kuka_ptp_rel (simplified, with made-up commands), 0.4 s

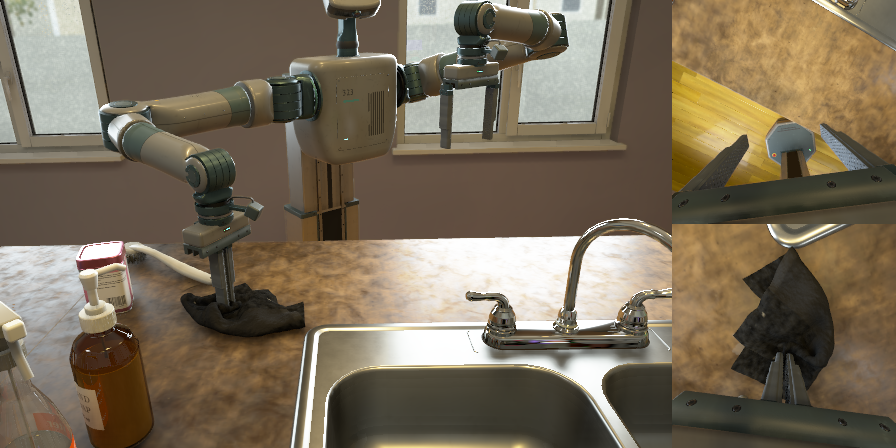R joints 89 84 -95 99 -91 84 -9, 478 -610 1033, -1 0 -100, 41 -91 -1, 5. L joints 109 17 -85 101 -70 97 -94, 522 -2 1266, 0 0 -100, 0 -100 0, 128. Torso joints 819. Camera 1354 -934 1541, -77 52 -37, 57 82 -3

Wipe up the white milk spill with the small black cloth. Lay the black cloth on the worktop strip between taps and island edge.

R: PTP_REL {A1 -0.43, A2 1.00, A3 -0.23, A4 10.50, A5 -1.42, A6 -0.38, A7 9.55}
R: GRIP(0.0)
L: PTP_REL {A1 -0.10, A2 -0.03, A3 -0.09, A4 0.63, A5 -0.17, A6 -0.30, A7 0.61}
SET_torso({t1 3.6})
